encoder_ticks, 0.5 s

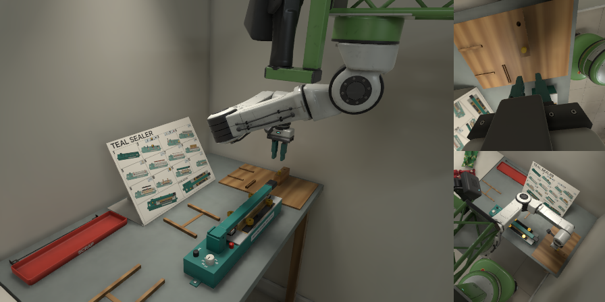R joints -11 65 90 106 -67 -97 -4, 617 -296 154, 0 0 -100, -100 0 0, 26. Torso joints 486. Base. Camera 208 762 617, 49 -79 -37, -84 -54 3
1921,2792,3069,3258,1291,942,2006,26,486,0,0,2048

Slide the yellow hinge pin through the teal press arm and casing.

2001,2766,3076,3143,1329,996,2029,26,486,0,0,2048
